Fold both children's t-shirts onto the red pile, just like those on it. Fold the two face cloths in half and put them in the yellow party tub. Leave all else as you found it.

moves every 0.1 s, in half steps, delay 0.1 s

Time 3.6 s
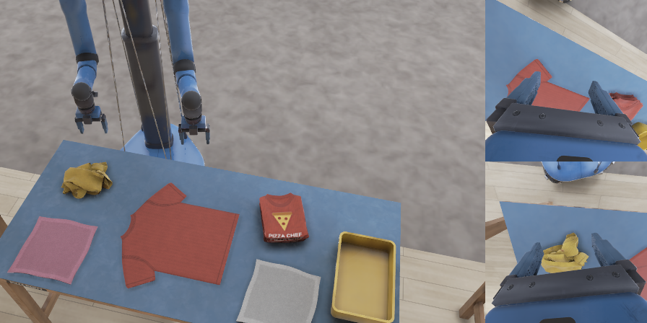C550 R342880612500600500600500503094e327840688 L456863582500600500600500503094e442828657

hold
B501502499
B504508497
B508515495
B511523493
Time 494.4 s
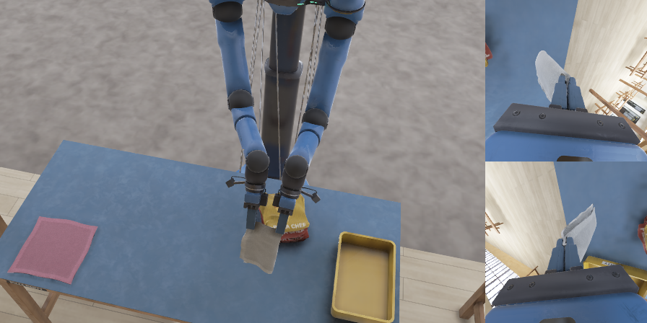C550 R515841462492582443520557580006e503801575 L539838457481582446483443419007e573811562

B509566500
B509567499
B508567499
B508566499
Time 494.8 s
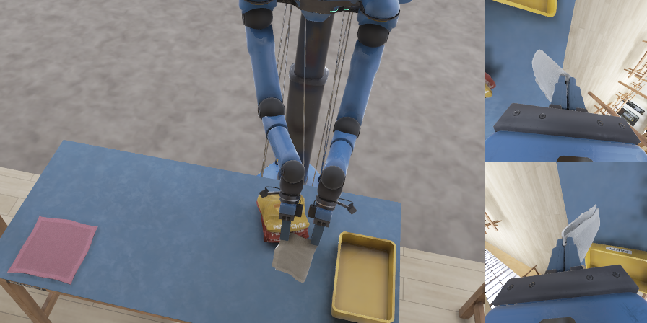C550 R543841452492582443520557580006e531801565 L567838446480582446483443419007e601811552

B508565500
B508563500
B508559499
B508555499
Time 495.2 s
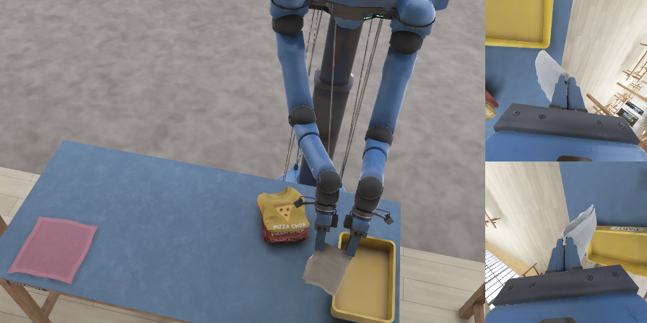C550 R571841442491582443520557580006e558801555 L595838437480582446483443419007e628811542

B507551499
B506547500
B505541500
B505536500
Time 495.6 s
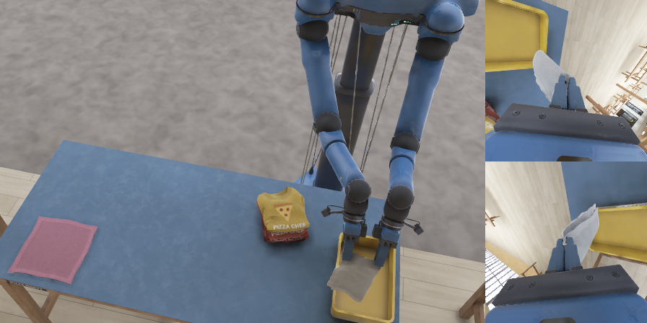C550 R591841434491582443520557580006e580801547 L615839428480582446483443419007e650812534

B504530499
B503523499
B502516500
B501509500
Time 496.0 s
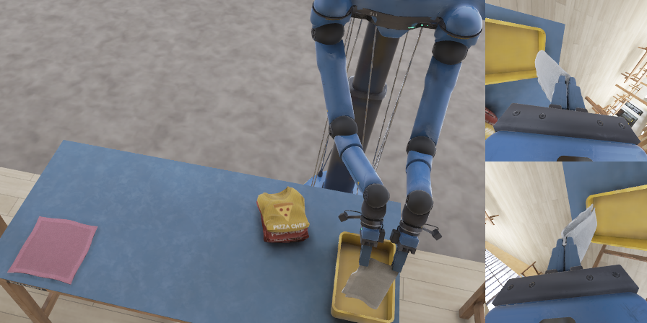C550 R603841430491582443520557580006e593801542 L627838424480582447483443419007e663811529

hold
hold
hold
hold
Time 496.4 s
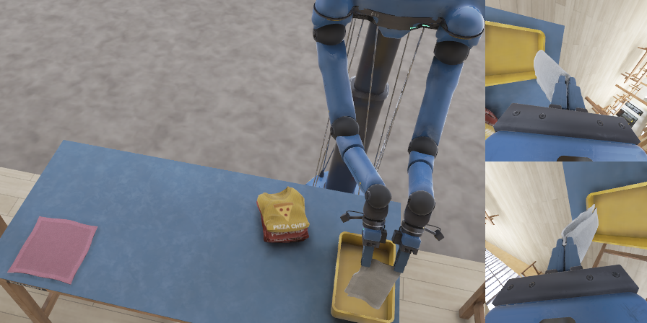C550 R603841430491582443520557579006e595801541 L627838424480582446483443419007e665811528

hold
hold
hold
hold
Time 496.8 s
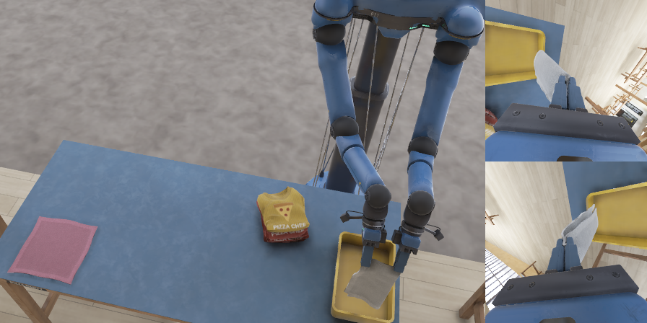C550 R604841430491582443520557580006e595801541 L628838424480582446483443419007e665811528

hold
hold
R500506500e500506500 L500506500e500506500
R500520500e500520500 L500520500e500520500
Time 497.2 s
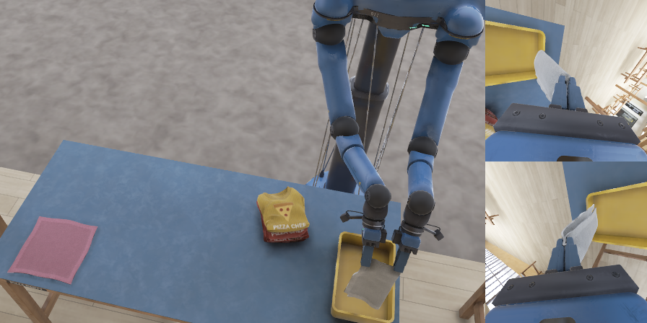C550 R603841430491582443520557579006e595801541 L627838424480582446483443420007e665811528

R500536500e500536500 L503536501e500534500
R500546500e500542500 L500546500e501542502
R500548500e500542500 L500548500e501542502
R500540500e500540500 L500540500e500540500
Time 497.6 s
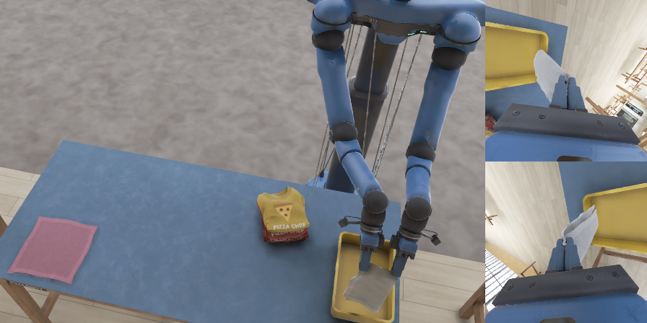C550 R603850430491582443520557580006e595807542 L628847424480582446483443419007e665818528

R501534502e500540500 L501534502e500540500
R501526502e500538500 L501526502e499538498
Re500526500 L501512502e499524498
R500500500
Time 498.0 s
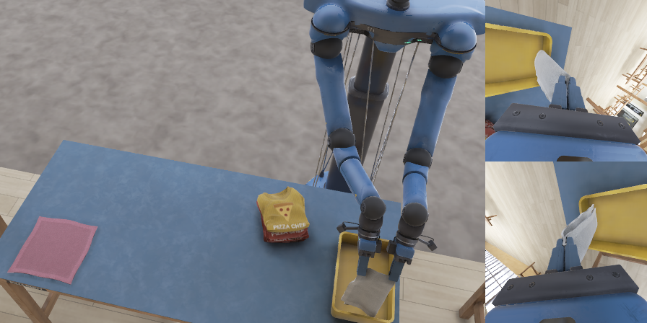C550 R603857430491582443520557580006e595816542 L628855424480582446483443419007e665827528

hold
hold
hold
hold
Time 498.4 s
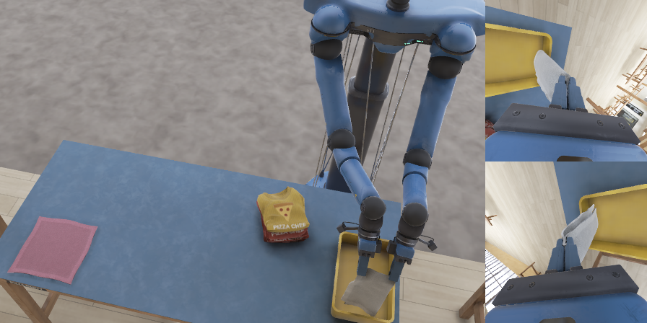C550 R603857430491582443520557579006e595817541 L628854424480582446483443420007e665828528

hold
L500500500
R501504497 L499506498
R503512494504498498500 L502514495502498499500
R502522492506498499500 L502522492506498499500
R501530490508498498500 L502530492508498498500
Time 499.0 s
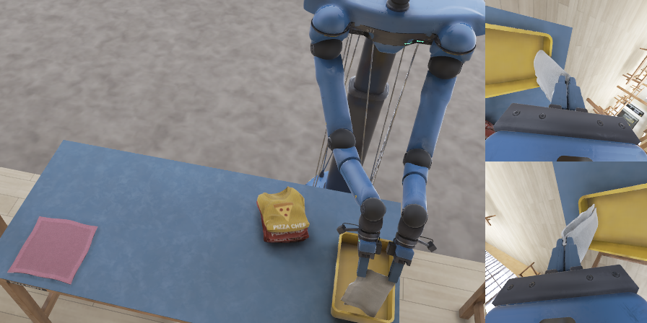C550 R604859429492583444520556580006e595815540 L628856423481583447483444419007e665827528

R503536494510498497500 L502536495510498497500
R503536501508498498500 L503538501508498498500
R500534509508500498500 L503534510508500498500
R502528517508500498500 L503530519506500499500
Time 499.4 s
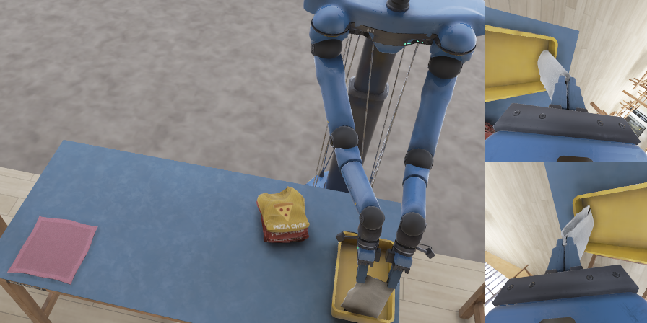C550 R604866428494586450520550584006e595807536 L628864422483586452483450415007e664824525

R506520524506498499500 L505524525506500499500
R507522533506498499500 L506524531506500499500
R506520536506500499500 L507522533506500499500
R507522533506500499500 L507524533506500499500
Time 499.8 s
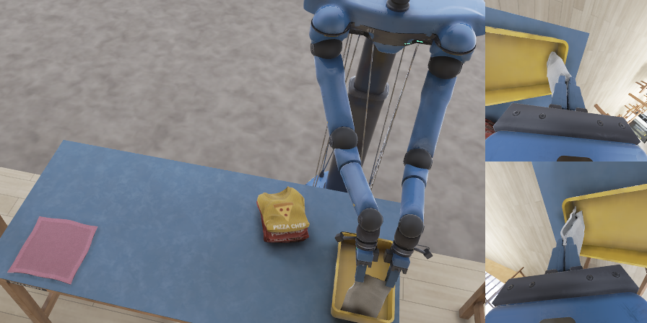C550 R605872433495589454520546587006e595811538 L629870427484589457482454413007e665827528

R506524528506500499500 L505524529506500499500
R505524527506500499500 L504526528506500499500
R505526527506500499500 L505526527506500499500
R505528527506500499500 L505528527506500499500
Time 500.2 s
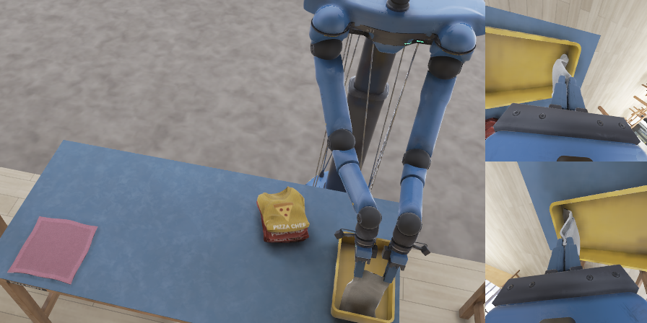C550 R606877439496591458521542588006e595818542 L630876434484591461482458411007e666832532

R505526527506500499500 L505526527506500499500
R505526529506498499500 L505526527506500499500
R505524527506498499500 L505528527505500497500
R505526527506500499500 L504528528505500497500
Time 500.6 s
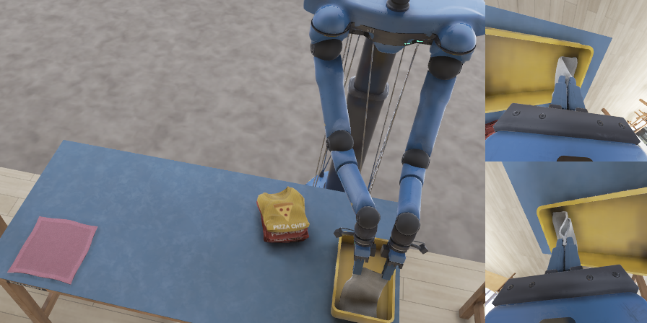C550 R607883445497592462521538590006e595823546 L632882439485592465481462409007e667835535

R505526527505500497500 L505526525506500499500
R504528528505500497500 L505528527506500499500
R505526525506500499500 L505528527506500499500
R505526527506500499500 L505526527506500499500
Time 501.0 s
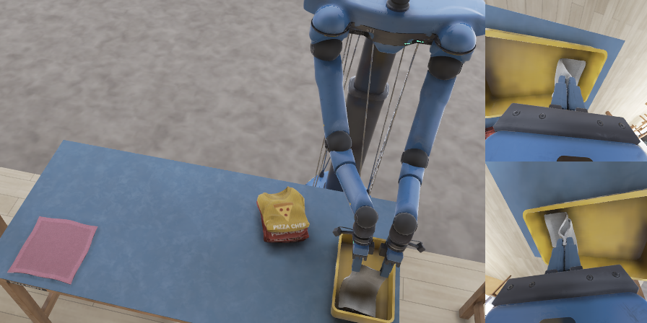C550 R608889451498594466521534592006e595827549 L633888445486594468481466408007e668838539

R505526527506500499500 L505526527506500499500
R505526527506500499500 L505526527
R505526527506500499500 L505528527504500500500
R504526528506500499500 L505528525506500499500
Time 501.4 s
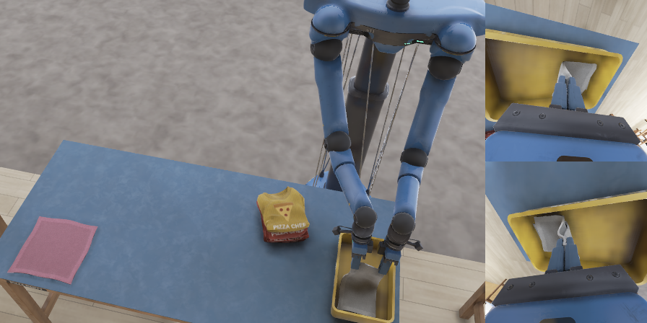C550 R610895457499595470522530593006e595830552 L634894451487595472480470407007e669841543

R504526528506500499500 L505528527506500499500
R505526525505500497500 L505528527506500499500
R506526524505500497500 L505528525506500499500
R505528525508500498500 L505528525508500498500
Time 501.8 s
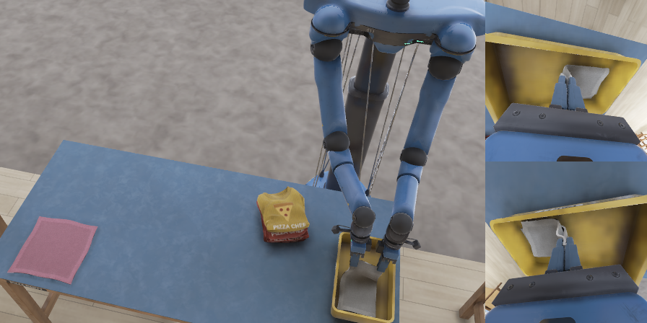C550 R611901462500596474522526594006e595833555 L635901457487596476480474406007e670843546

R505526525509500500500 L505528525508500498500
R505526525508500498500 L505528525508502498500
R505526525508498498500 L504528523508502498500
R504524523508498498500 L504526523508500498500
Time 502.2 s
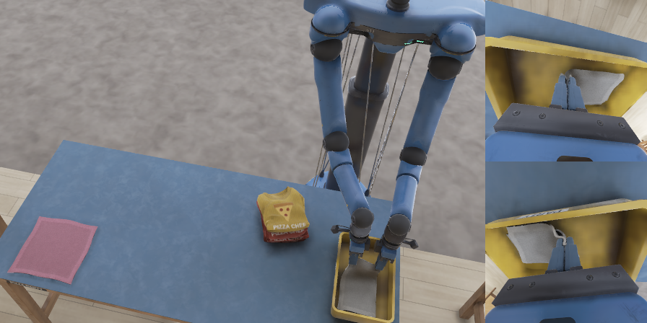C550 R612908468501598479522520595006e595835557 L636907462489598481479479404007e671845548

R503520519506500499500 L503522519506500499500
R503514514504500500500 L503516514504500498500
R502508508 L502510508
R500502504502500499500 L500504504502500499500
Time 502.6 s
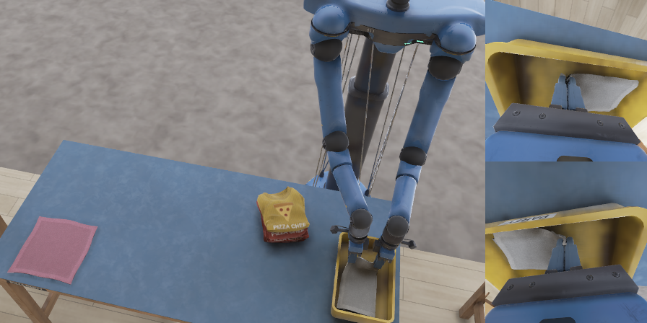C550 R612912472501599483522516596006e595835558 L636912466490598486479484404007e671845549

hold
hold
hold
hold
R501504502503500501500 L501502502504500498500
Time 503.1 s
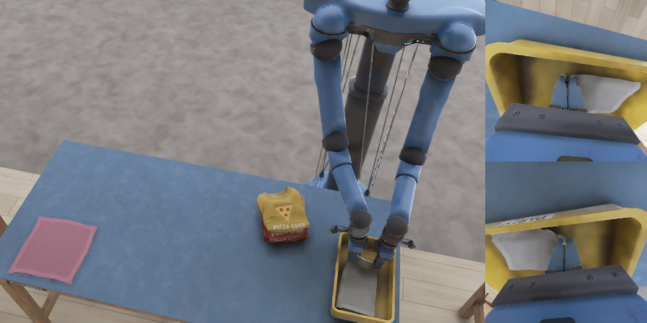C550 R612913472502599484522516596006e595835558 L636913467490599486479484404007e671845549

R501516506507500501500 L501510506508500498500
R502524508507500501500 L502516508510500497500
R502528508505500502500 L503516510507500496500
R501524506 L502508508505500497500
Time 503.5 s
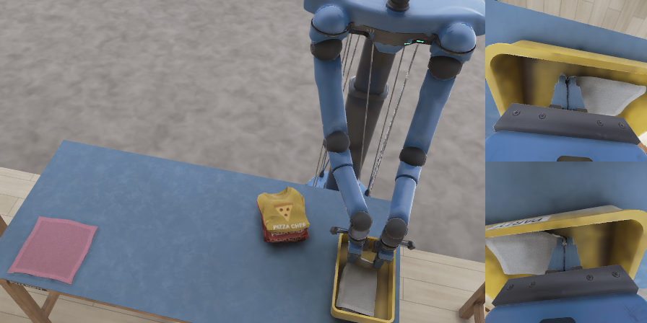C550 R613916473501599487522512597006e596833555 L637915468492599491479489403007e670844547

R500512504502500499500
L500500500500500500500
hold
hold
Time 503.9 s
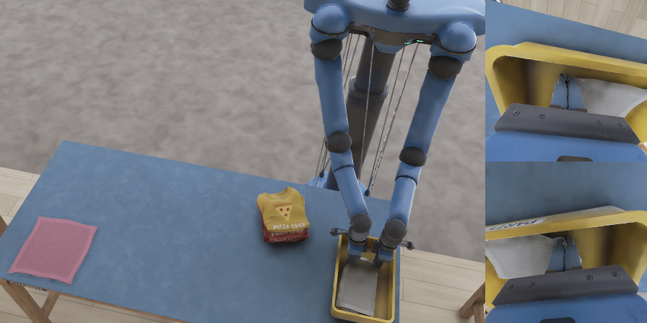C550 R613918474501599488522512597006e596831554 L637916469493599493479491403007e670844547

L499502498
L500502500
L500502500
R497504504
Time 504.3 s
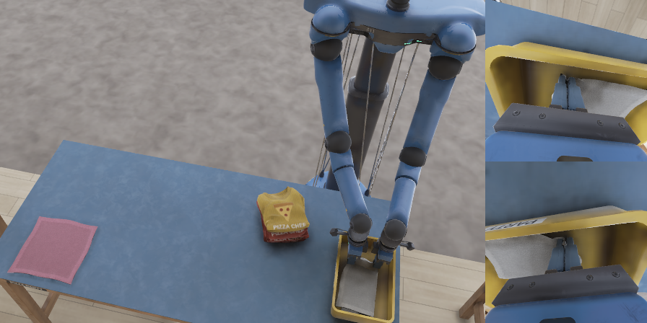C550 R613918474501599488522512597006e596831554 L637916469493599492478491403007e670844547

hold
hold
R501504511501500502540 L502498508500500500540
R502504520501500502540 L502498517
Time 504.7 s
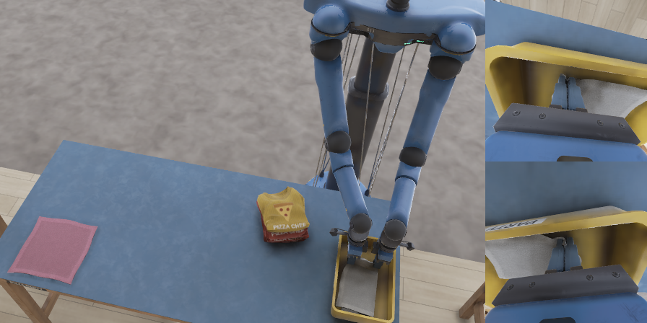C550 R613918474501599488522512597006e596832554 L637917469493599493478491403007e670844547

R505502525502500499540 L504498520
R505502525 L504498520
R501500515 L503498514
R501498506 L502500508
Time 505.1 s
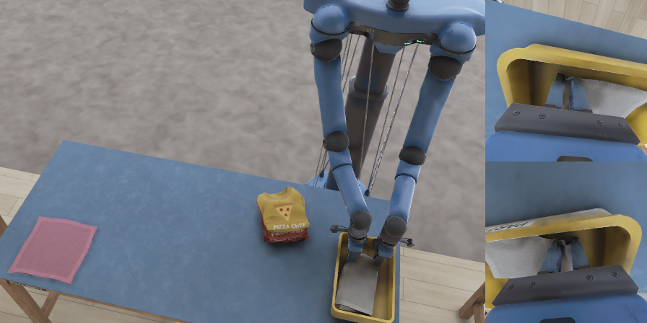C550 R614919478501599488522511597030e596837560 L638916473493599492479491403025e671847551

hold
R500500500
hold
hold
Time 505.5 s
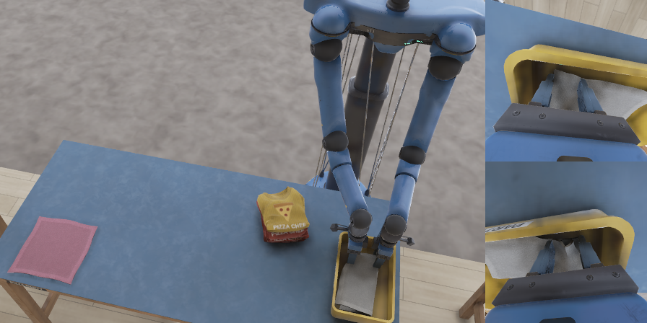C550 R614919479501599489522511597046e596838561 L638916474493599493478491403047e671847552

R500480500 L500484500
R500460500 L499466498
R499444498 L498450496
R495434496 L497438495
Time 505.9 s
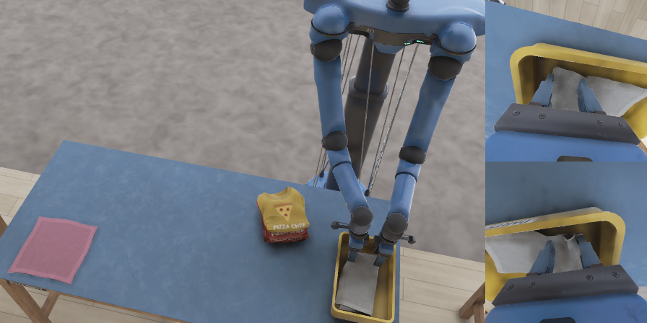C550 R614913479501599488522511597046e595839562 L638911473493599493479491403047e672847552

R491428491 L494434489
R484428488501502502500 L494434485498500501500
R481438486503502501500 L493442483
R477450483 L490454482501500497500
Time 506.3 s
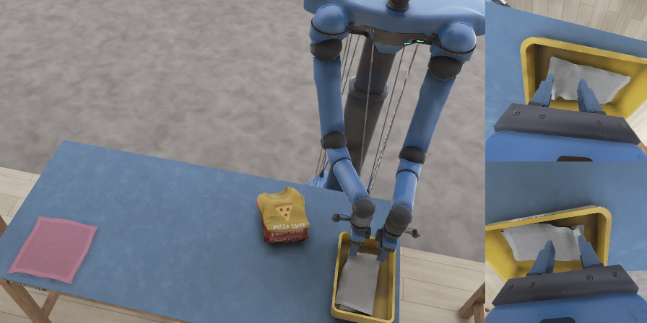C550 R611897477501599488522511597046e594839562 L637897471492599491479490403047e671846550

R473460483503500501500 L488460479
R467464482504502500500 L488464477504502498500
R460466481504502500500 L485466476504502498500
R456468478504502500500 L482468476503502496500
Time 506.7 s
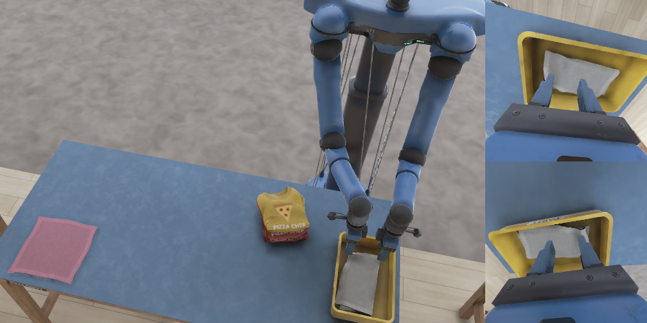C550 R605888473501600491523508597046e592835557 L634888466494600493478492403047e668842544

R449472478504502500500 L481472474503502496500
R444472476505502502500 L479472470504502498500
R438474475505502502500 L478474469505500497500
R433476473 L476478468503500496500
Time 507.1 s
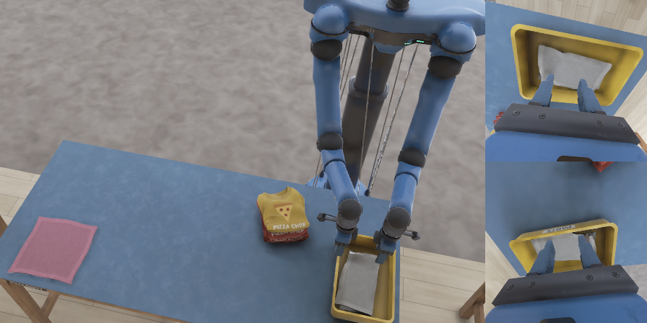C550 R593882467500600495525505597046e588830551 L630882460496600496476495403047e664835536

R427482471503502501500 L474482464503502496500
R423484472504502500500 L471484463503502496500
R423488472504502500500 L471486463504502498500
R428492473503502501500 L475492466
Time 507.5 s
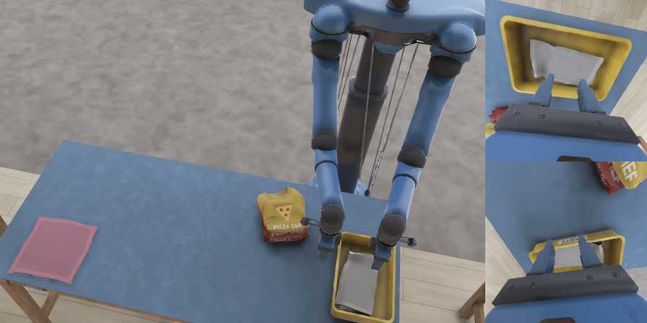C550 R576878461500600498526502597046e580820543 L624878452499600499475499403047e658823527

R443494479503502501500 L480494472502500499500
R459496484 L486496483
R479498491 L493498492
R495498498
